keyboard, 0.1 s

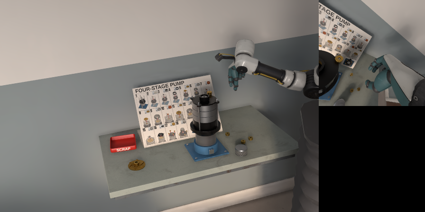R 288 585 1395, -1 100 1, -3 -1 100, 32, tips 15 23 124, 24 70 126, 6 70 125, -10 40 66, -22 39 60. Base. Camera 880, -4 43 90, 100 9 0

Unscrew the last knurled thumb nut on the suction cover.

> a21 r5 s1 e5 x1
